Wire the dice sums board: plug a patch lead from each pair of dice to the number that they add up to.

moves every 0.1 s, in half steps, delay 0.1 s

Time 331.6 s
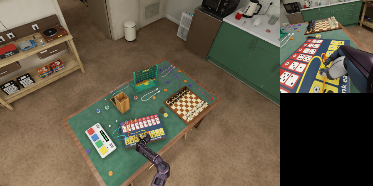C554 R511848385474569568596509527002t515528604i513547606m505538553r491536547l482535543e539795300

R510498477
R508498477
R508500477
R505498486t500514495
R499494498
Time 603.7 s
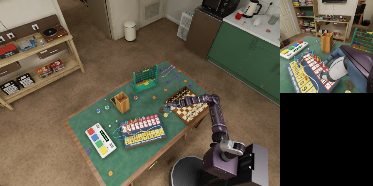C554 R555789413455576454429500571012t512522604i513557605m505537562r492534555l482533551e655777436

B484466503
B482462503
B480459503
B479455503
B477452504
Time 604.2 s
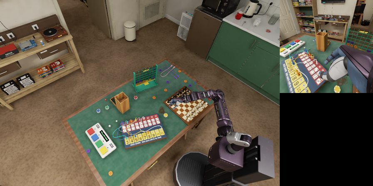C554 R568789424455576454428500570012t512522604i513557605m505537562r492534555l482533551e666777447

B476450504
B475447504
B474444504
B473441505
B471439505
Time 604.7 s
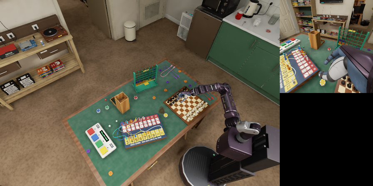C554 R590789444456576453427500569012t512522604i513557605m505537562r492534555l482533551e691777471

B470437505
B469435505
B469434505
B469433505
B468432505
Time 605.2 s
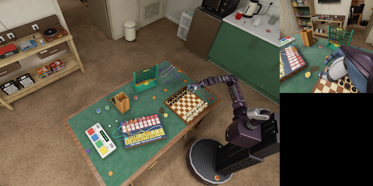C554 R613789465457576452426500568012t512522604i513557605m505537562r492534555l482533551e710777490

B467430505
B467430505
B467430506
B467429506
B467430506
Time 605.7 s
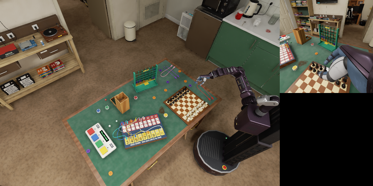C554 R642789492458576451425500566012t512522604i513557605m505537562r492534555l482533551e741777523

B468431505
B467431505
B468432505
B469433505
B470436505
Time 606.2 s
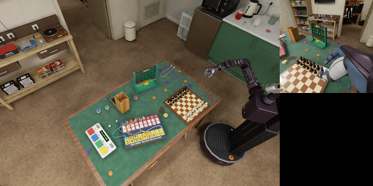C554 R665789515458576451424500565012t512522604i513557605m505537562r492534555l482533551e762777545

B470437505
B472440505
B473441505
B474444504
B474445504
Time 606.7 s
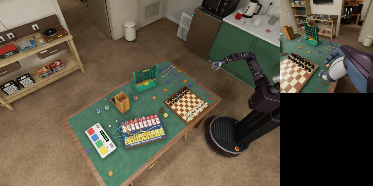C554 R688789539459576450423500563012t512522604i513557605m505537562r492534555l482533551e784777570

B475449504
B477452504
B479455504
B481459503
B482462503
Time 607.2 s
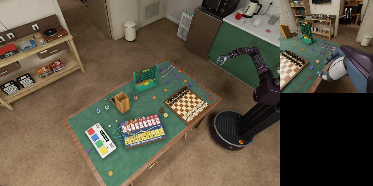C554 R708789560460576449422500562012t512522604i513557605m505537562r492534555l482533551e804777594

B484465502
B485469502
B487473502
B489477502
B491481502
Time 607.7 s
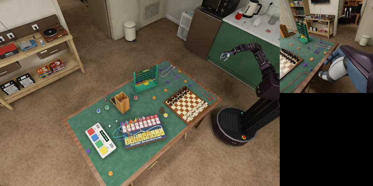C554 R718789572460576449421500562012t512522604i513557605m505537562r492534555l482533551e813777605

B493485501
B495490501
B497494500
hold
hold
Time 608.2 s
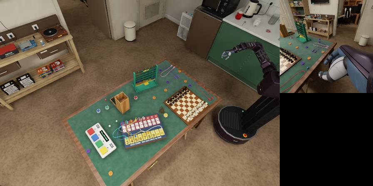C554 R723789577461576449421500561012t512522604i513557605m505537562r492534555l482533551e818777611

hold
B501499500
B504497500
B509494499
B516489499
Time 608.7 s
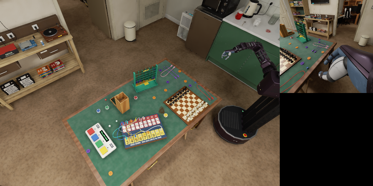C554 R723789577460576449421500561012t512522604i513557605m505537562r492534555l482533551e818777611

B523485499
B529480498
B535477497
B540473497
B544470497
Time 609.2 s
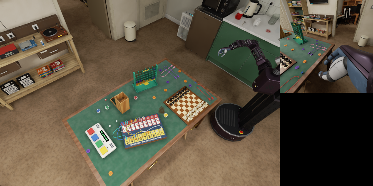C554 R714789590460576449421500562012t512522604i513557605m505537562r492534555l482533551e809778623

B549466497
B553464497
B557462496
B559460496
B561458496
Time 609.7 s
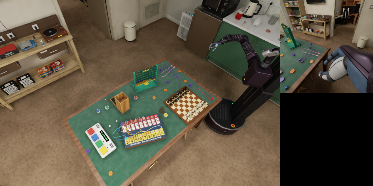C554 R696789615460576450422500563012t512522604i513557605m505537562r492534555l482533551e791777647

B563457496
B563458496
B563458496
B563457496
B562457495
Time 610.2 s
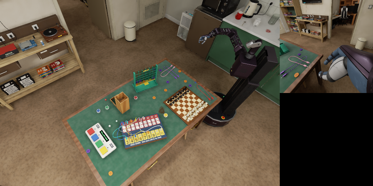C554 R673789647459576450423500564012t512522604i513557605m505537562r492534555l482533551e769777677

B559460496
B558461496
B554464496
B551466496
B546469497
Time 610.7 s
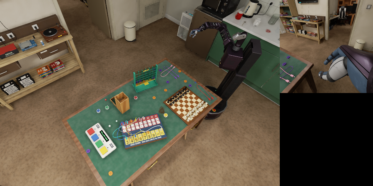C554 R652789677458576451424500565012t512522604i513557605m505537562r492534555l482533551e749777706

B541472498
B535476498
B530479498
B524483498
B519488499
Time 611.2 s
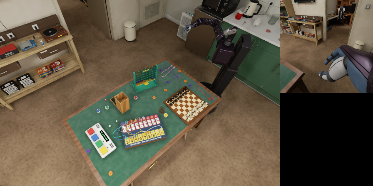C554 R638789698458576451425500566012t512522604i513557605m505537562r492534555l482533551e735777726

B512492499
hold
hold
hold
hold
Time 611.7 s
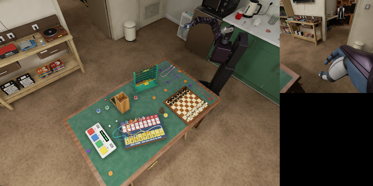C554 R635789703458576451425500566012t512522604i513557605m505537562r492534555l482533551e732777731

hold
hold
hold
hold
R492516477503500497500
R484534455505500495500
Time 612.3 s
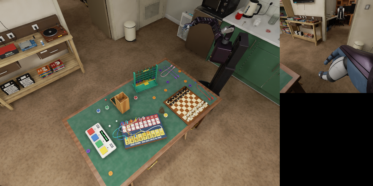C554 R635789703458576451425500566012t512522604i513557605m505537562r492534555l482533551e732777731

R473552431509502494500
R468560420510502491500
R466568412512502491500
R466568412510502491500e415492477
R466568412510502491500e409490469
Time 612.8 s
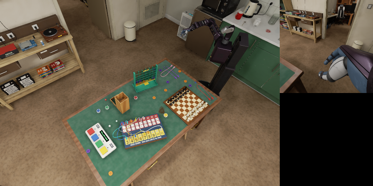C554 R629801689462582457425500567012t512522604i513557605m505537562r492534555l482533551e719776729

R466568412510502491500
R466568412512502491500
R466568412512502491500e403498447
R465568410510502489500e403478431
R467568409510502491500e405470418
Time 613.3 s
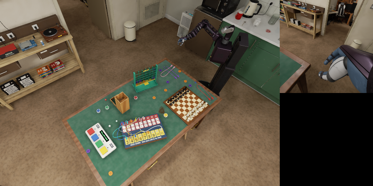C554 R621818669468588465427500568012t512522604i513557605m505537562r492534555l482533551e696776720

R468568411512502491500e409472406
R468568413512502491500e414488403
R466568412512502491500e417494392
R466568414510502491500e428508395
R466566414510502491500e437526397
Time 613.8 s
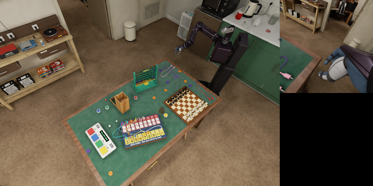C554 R613835648475593473428500569012t512522604i513557605m505537562r492534555l482533551e674771697

R469564417510502491500e444544401
R474556426508500492500e458540414
R481544443507500494500e471534431
R489524466e486522462
hold
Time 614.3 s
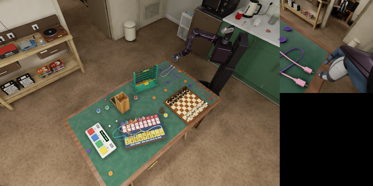C554 R606850629482597481428500570012t512522604i513557605m505537562r492534555l482533551e662780674

R501500498
hold
hold
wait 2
R502498501
hold
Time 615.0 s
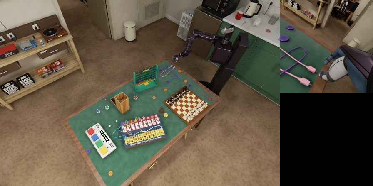C554 R606851629482597481428500570012t512522604i513557605m505537562r492534555l482533551e662780674

hold
hold
R489514489502498499500e496522493
R476528481502496499500e493546488
R470540475500494500500e491562484
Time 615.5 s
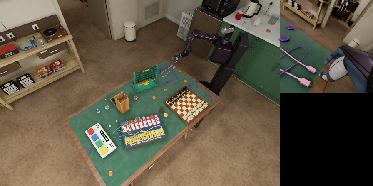C554 R605852628482597482428500569012t512522604i513557605m505537562r492534555l482533551e662781673

R473544476500494500500
R481544484
R492540492501498502500e502564499
R499534498e505562509
R502530501e507550511
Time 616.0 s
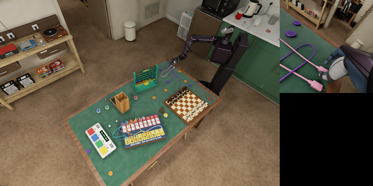C554 R600862624483597481426500567012t512522604i513557605m505537562r492534555l482533551e660794669

Re502522501
R501504498
R501504498
Rt501504500i500496500
hold
